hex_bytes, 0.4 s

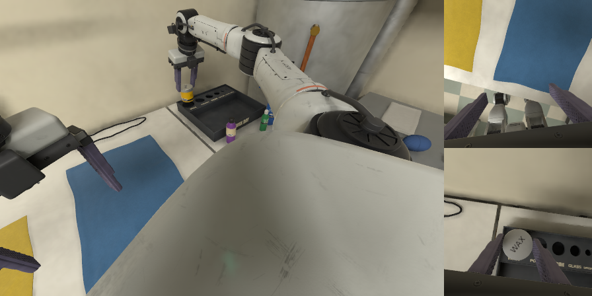R -162 344 729, -22 94 26, 78 0 63, 60. L -235 274 113, 0 100 0, 46 0 89, 128. Base. Head -63 45. Camera 476, 0 71 70, 100 0 0

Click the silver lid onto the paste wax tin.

7BD7FD8C18008008009BF800800800800800800000800800800800800
